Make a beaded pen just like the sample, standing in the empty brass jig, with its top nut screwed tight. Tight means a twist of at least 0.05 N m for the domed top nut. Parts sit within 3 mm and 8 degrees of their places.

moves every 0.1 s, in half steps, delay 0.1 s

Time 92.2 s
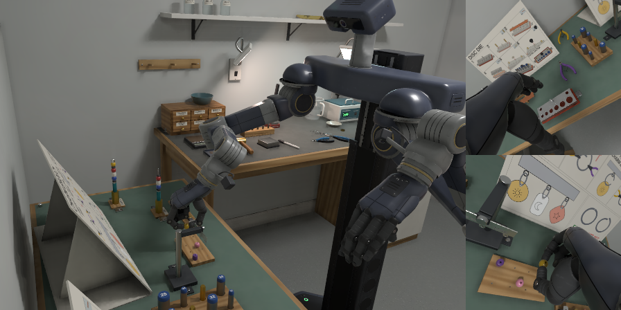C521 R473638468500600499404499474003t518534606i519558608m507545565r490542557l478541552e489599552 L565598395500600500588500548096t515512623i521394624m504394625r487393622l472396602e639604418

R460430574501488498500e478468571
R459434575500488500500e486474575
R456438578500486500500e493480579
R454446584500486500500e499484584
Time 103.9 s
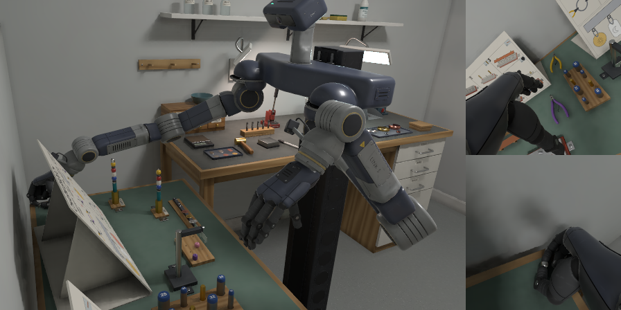C521 R353658514488591461405500530001t518534606i518557608m507543568r490540561l479540555e447605575 L522598404500600500588500547096t515512623i521394624m504394625r487393622l472396602e596604425

R504460501500498500500
R510442501500494500500
R524432502500480500500
R543430502500460500500e500494555
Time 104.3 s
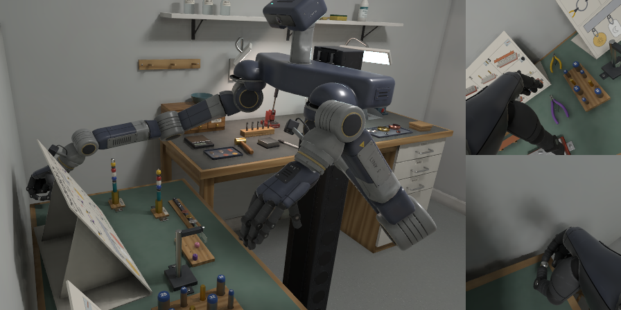C521 R354650514489591461404500528001t518534606i518557608m507543568r490541560l479540554e447604578 L522598404500600500588500547096t515512623i521394624m504394625r487393622l472396602e596604425

R554432502500448500500e503494561
R560432501500444500500e504492551
R562432501500442500500i501497499
R568434501498440499500t500502499m500501499r499501500
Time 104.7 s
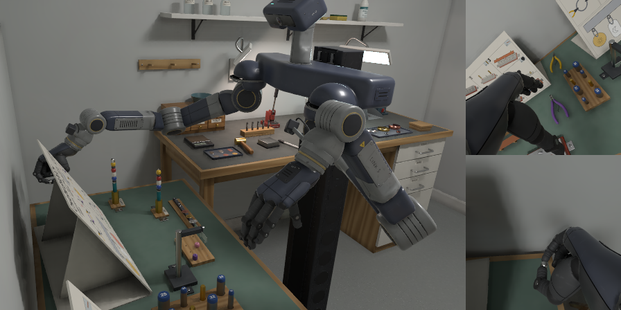C521 R366635514502592460400500493001t518534606i518557608m507543568r490541560l479540554e447603591 L522598404500600500588500547096t515512623i521394624m504394625r487393622l472396602e596604425

R578440498498442499500t500503499i501496499r499501499l500500499
R586446498498444499500i500495498m500501498
R591456499498444499500t500504499r500501498l500501498e503494521
R591466499500446500500m500500498
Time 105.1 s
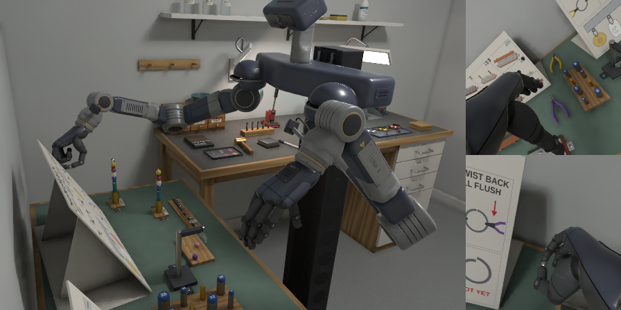C521 R383622514519592464412499452002t518534606i519557608m507544567r490541559l478541554e449602597 L522598404500600500588500547096t515512623i521394624m504394625r487393622l472396602e596604425

R584476498501446498500
R574482497500444497500
R569486496498442499500
R572490496498442499500
